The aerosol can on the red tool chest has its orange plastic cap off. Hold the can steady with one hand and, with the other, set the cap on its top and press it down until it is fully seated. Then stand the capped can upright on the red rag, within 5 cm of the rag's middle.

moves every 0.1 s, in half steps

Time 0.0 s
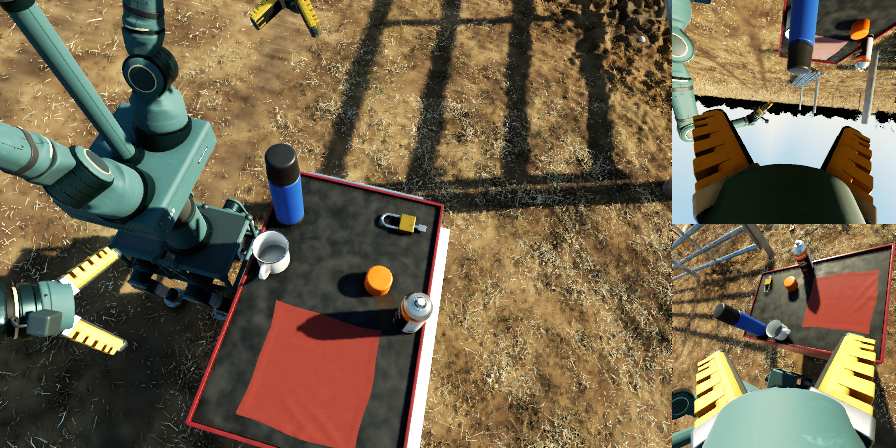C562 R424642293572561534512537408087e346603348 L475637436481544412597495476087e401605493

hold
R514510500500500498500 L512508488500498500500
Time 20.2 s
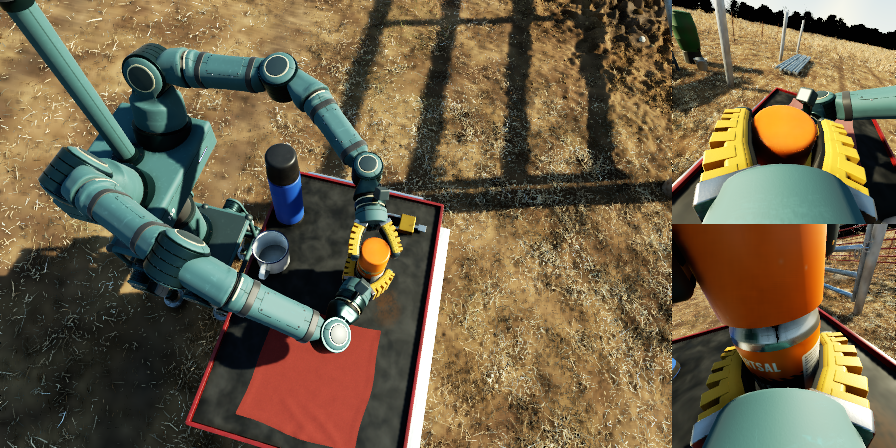C562 R525716335550515585586500450061e428675322 L524693333506514401400500494061e469679447

L502512504
L500512500
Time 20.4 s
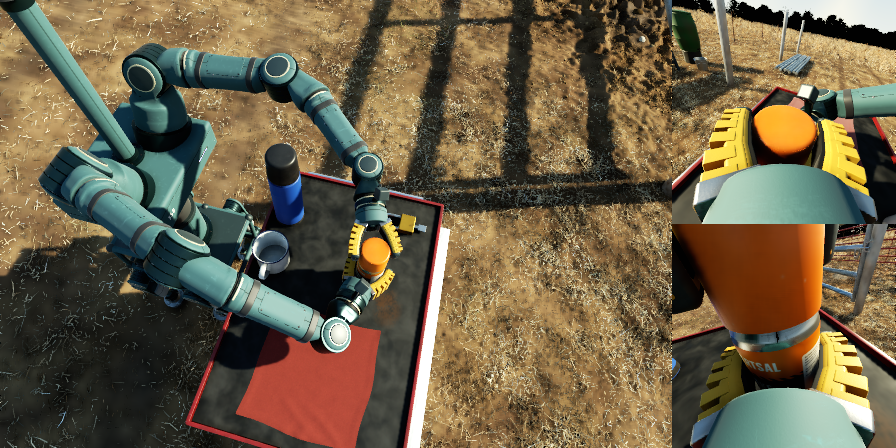C562 R525716335550515585586500450061e428675322 L524694333506514401400500494061e469680448

L500512500
L500512500
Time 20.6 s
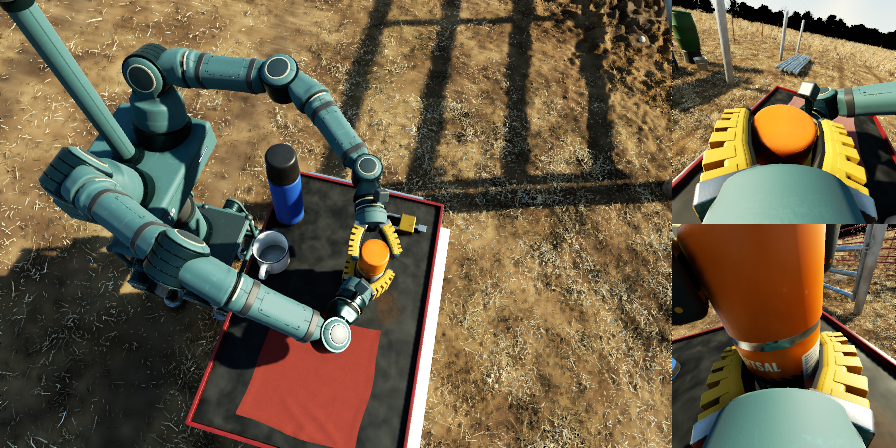C562 R525716335550515585586500450061e428675322 L524695333506514401400500494061e469680448

L500512500
L502516500
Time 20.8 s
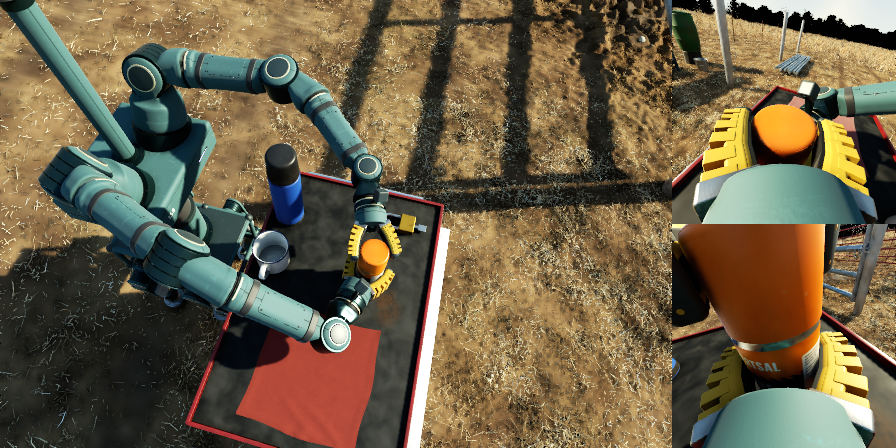C562 R525716335550515585586500449061e428675322 L524695333506514401400500494061e469681448

L502520500
L502522500
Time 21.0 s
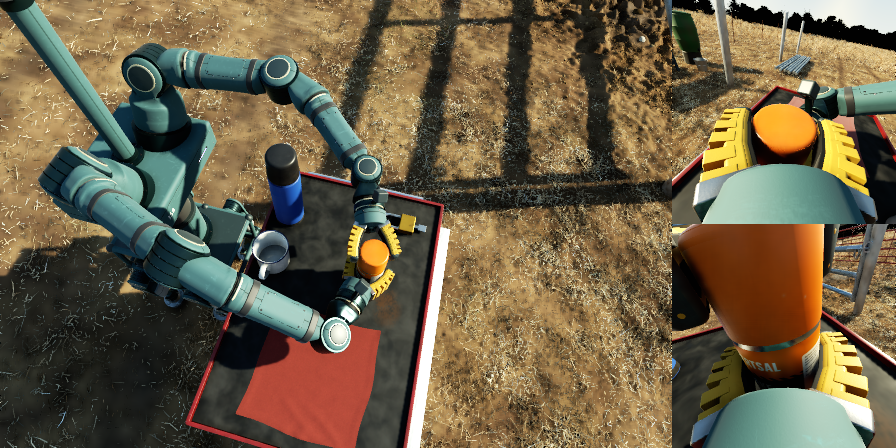C562 R525716335550515585586500449061e428675322 L524696333506514401400500494062e469681448

hold
L504516500
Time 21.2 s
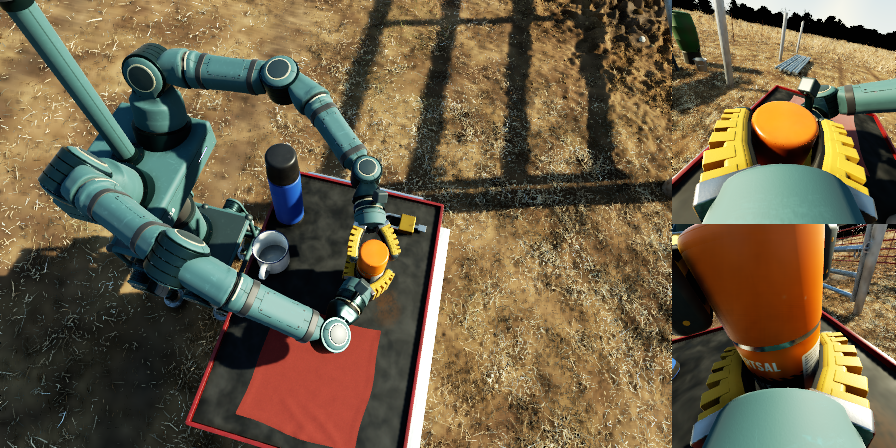C562 R524716335550515585586500449061e428675322 L524696333505514401400500495061e470682448

hold
hold
L504506498
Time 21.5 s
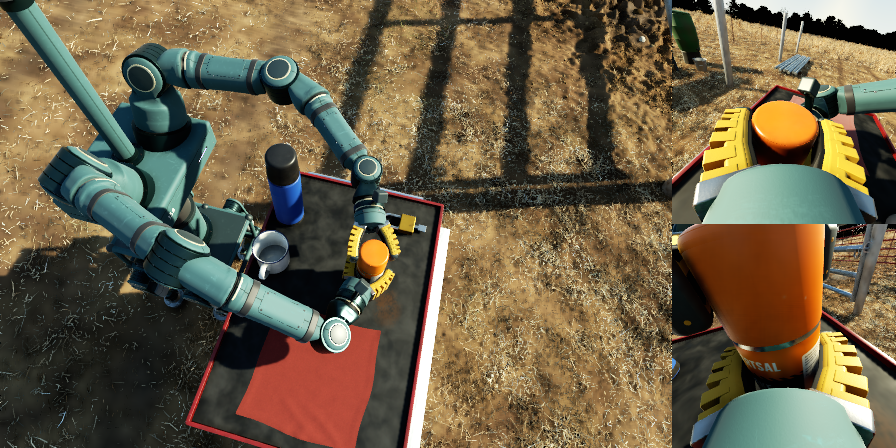C562 R524716335550515585586500449061e428675322 L523696333505514401400500495061e470682448

L504500498500500500526
hold
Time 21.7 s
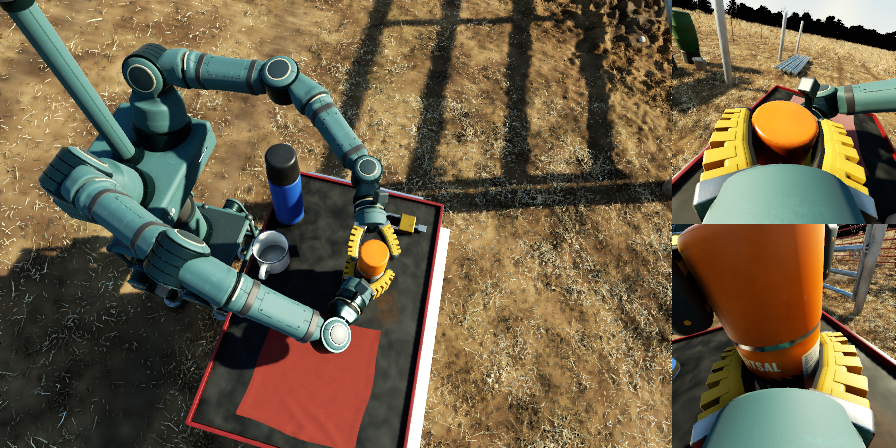C562 R525716335550515585586500449061e428675322 L524696333505514401400500495061e470682448

hold
hold
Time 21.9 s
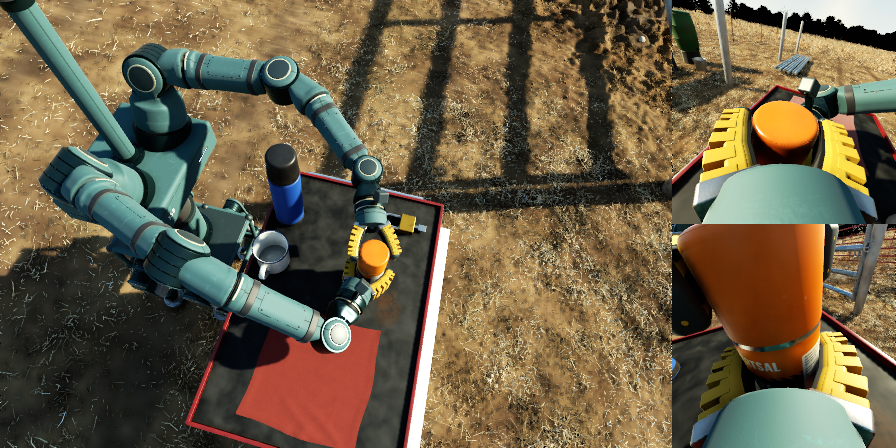C562 R525716335550515585586500450061e428675322 L524696333505514401400500495070e470682448

hold
hold
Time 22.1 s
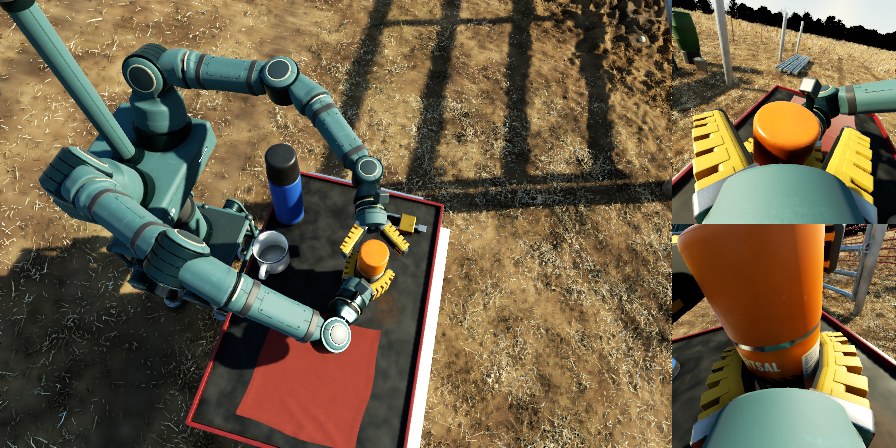C562 R525716335550515585586500450061e428675322 L524696333505514401400500495087e469682448

L500498504
L498496524
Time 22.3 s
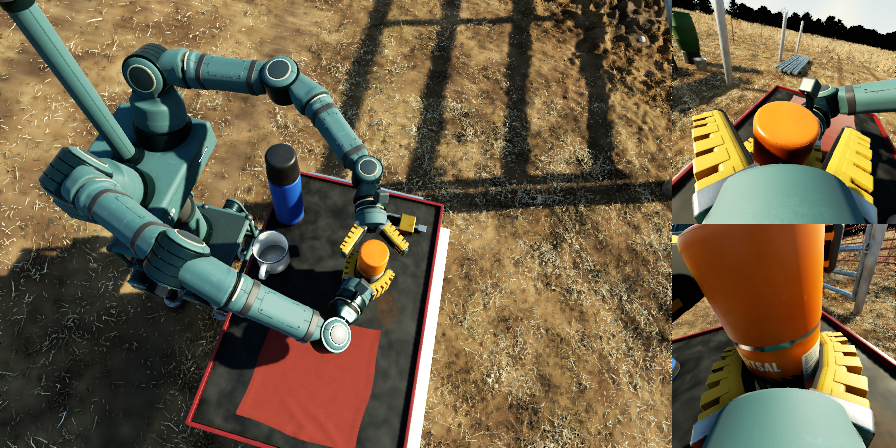C562 R525716335550515585586500450061e428675322 L524696333505514401400500495087e470682448

R498496498 L496490548
R492472488498506500500 L496482570
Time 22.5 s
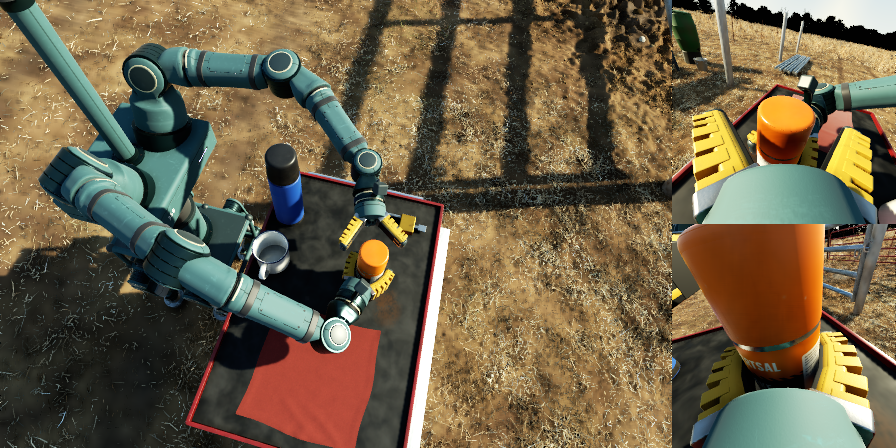C562 R524716335550515585586500449061e428675322 L524695339505514401400500495087e470681453

R484446472500514500500 L496472578
R468440444500524500500 L492460576
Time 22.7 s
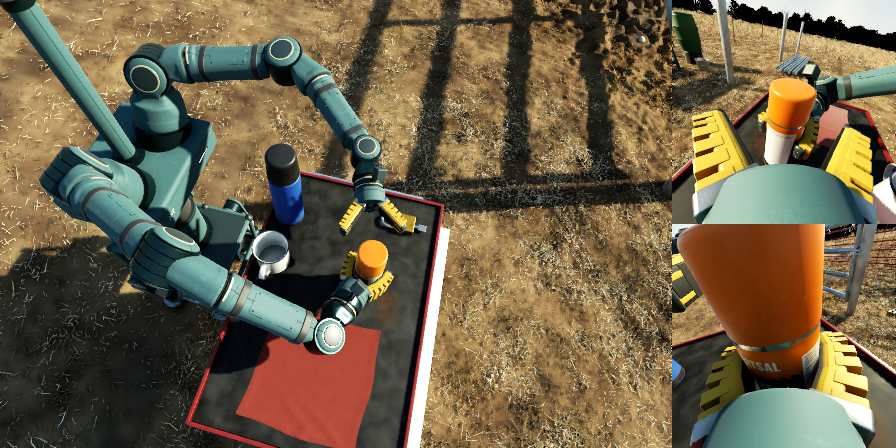C562 R522709331555515582583500444061e425669320 L523692347506514401400500494087e471678461

R454458422500534500500 L494452572502500500500
R446480406500540500500 L496454558
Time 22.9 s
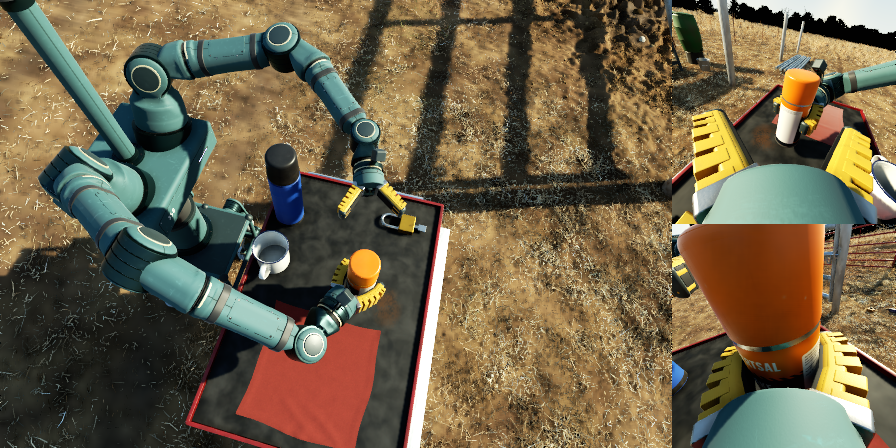C562 R517706322566516574575500433061e418661316 L523687355506514401400500494087e470674469

R444494402500540500500 L496460544
R444500402500538500500 L498476524
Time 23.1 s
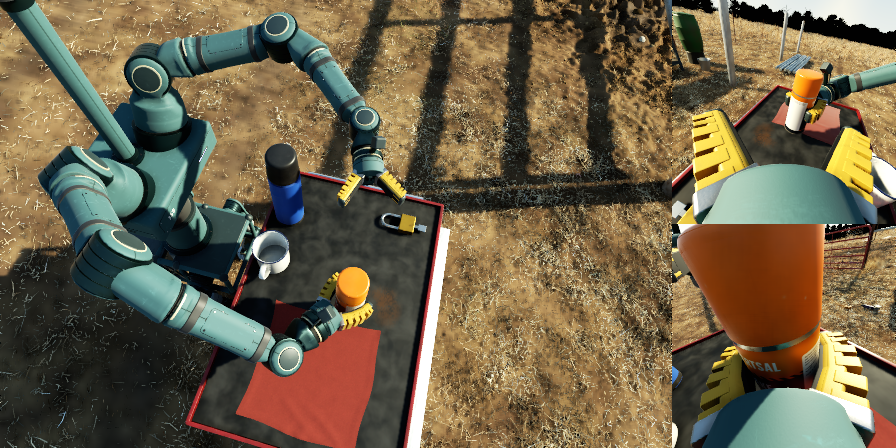C562 R511706312576515564564500424061e410655311 L522683359506514401400500494087e469670474

R446498404500538500500 L500490508
R446498402500540500500
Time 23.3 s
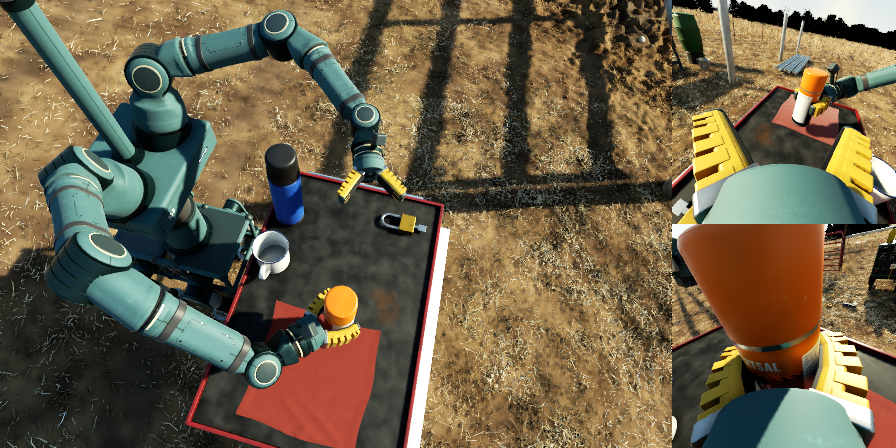C562 R506705302584515553553500415061e403652308 L523682359506515401400500494087e469669474

R446500404500540500500
R446510406498540500500
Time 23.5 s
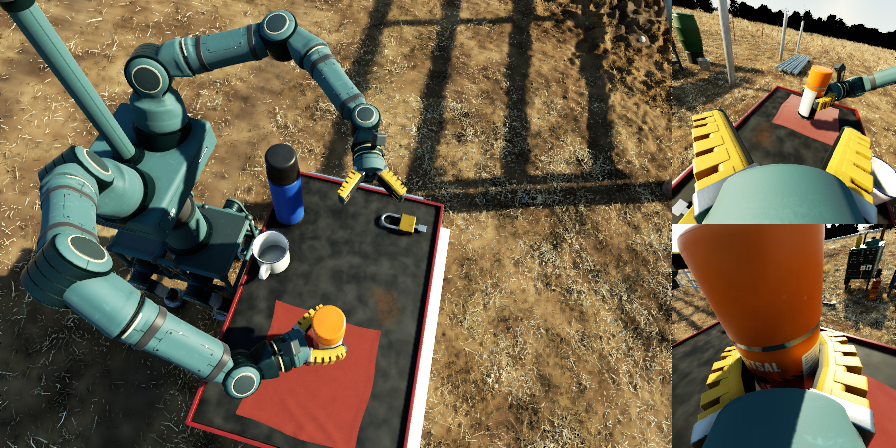C562 R500706293590515540541500409061e397649306 L523682359505514401400500494087e469670474

R450520412500538500500
R462534434500528500500
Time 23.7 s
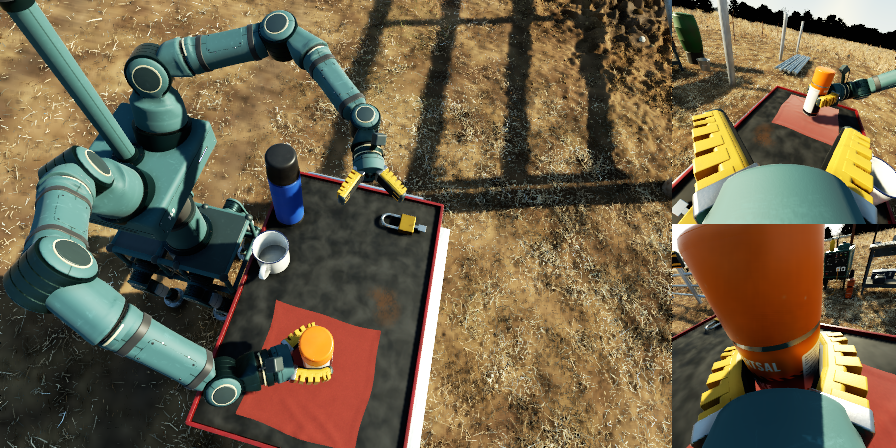C562 R494708284595515528528500404061e392648304 L523682359505514401400500494087e469670474

R478540460500516500500e494516488
R490538482
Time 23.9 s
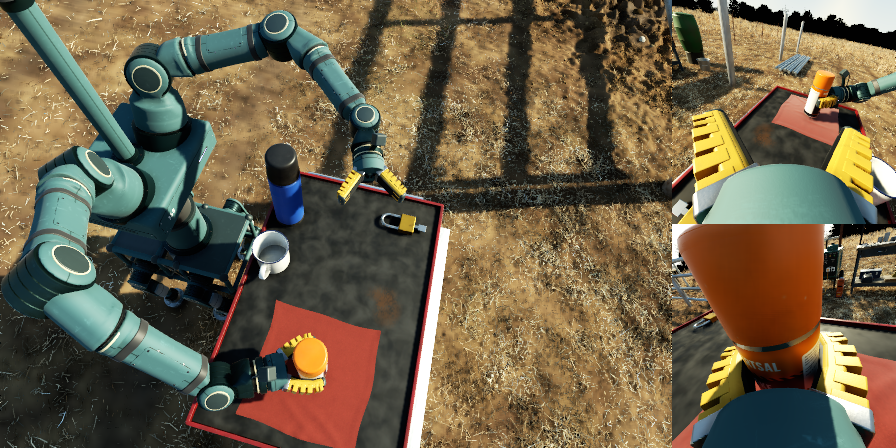C562 R493713280596515524524500403061e391650303 L523682359505514401400500494087e469670474

R496528494 L500500502
R498516498
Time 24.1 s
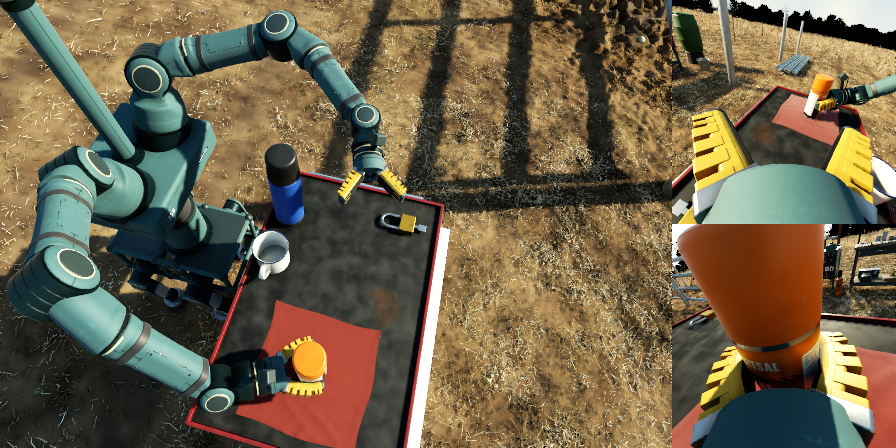C562 R492716280596515524524500403061e392652302 L523682359505514401400500494087e469670474

hold
hold
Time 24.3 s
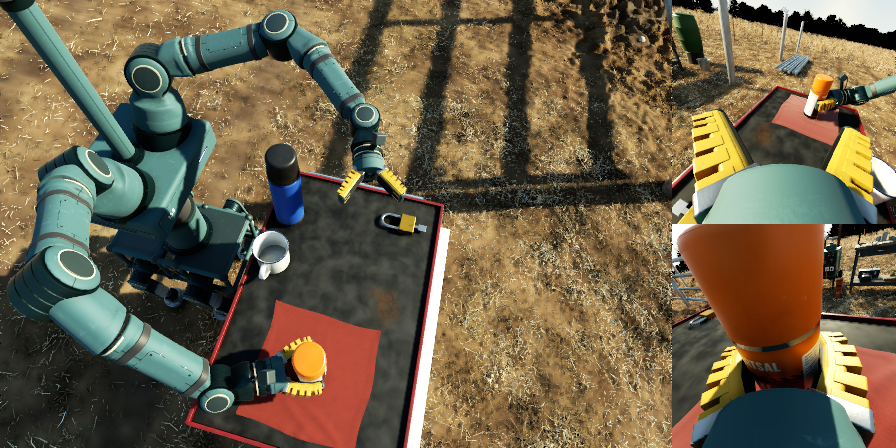C562 R492716280596515524524500403061e392652302 L522682359506514401400500494087e469670474

hold
R500502500500500500521
hold
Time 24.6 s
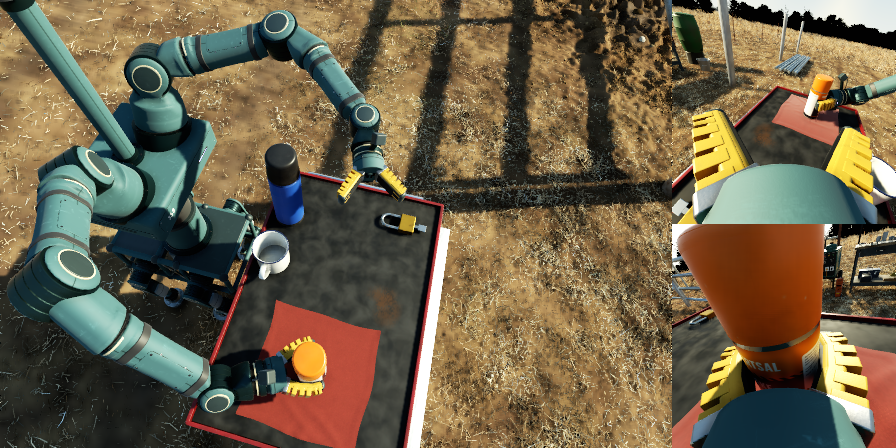C562 R492716280596515524524500403061e392652302 L522682359506514401400500494087e469670474

hold
hold
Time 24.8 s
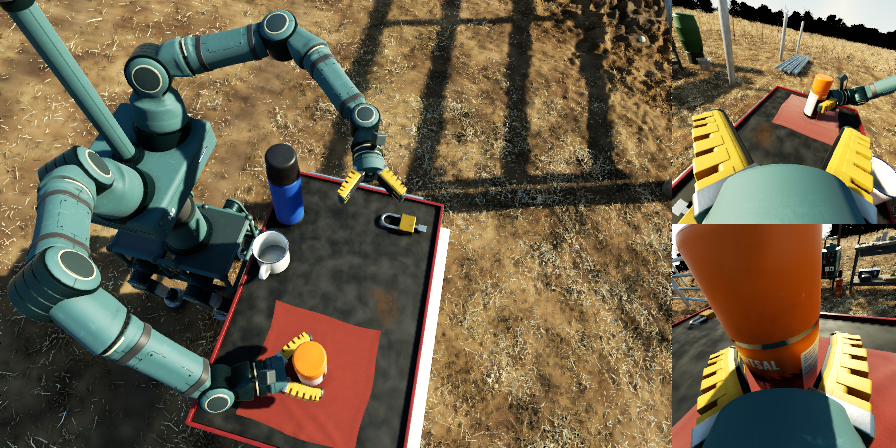C562 R492716280596515524524500403086e392652302 L523682359506514401400500494087e469670474

hold
hold
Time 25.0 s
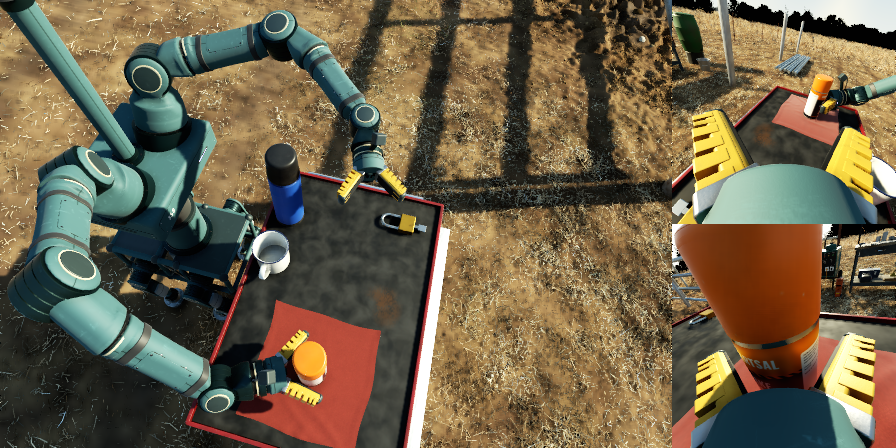C562 R492716280596515524524500403087e392652302 L522682359506514401400500494087e469670474

R496500500
R478496496
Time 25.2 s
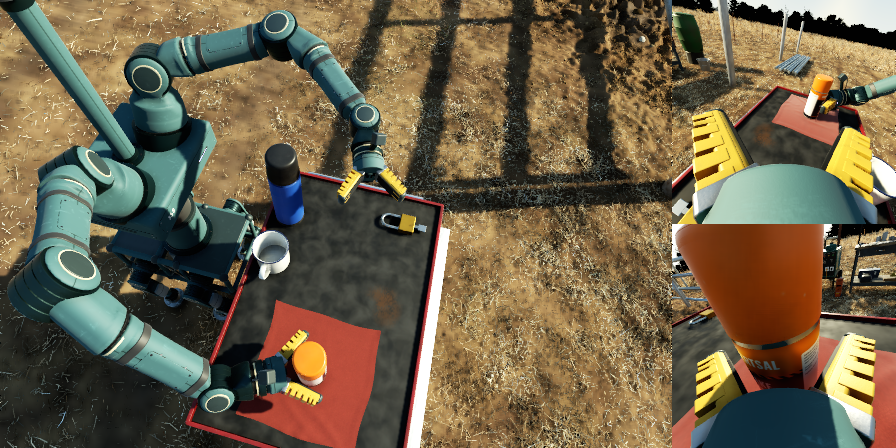C562 R492716280596515524524500403087e392652302 L523682359506514401400500494087e469670474

R456488488
R436476482500500502500
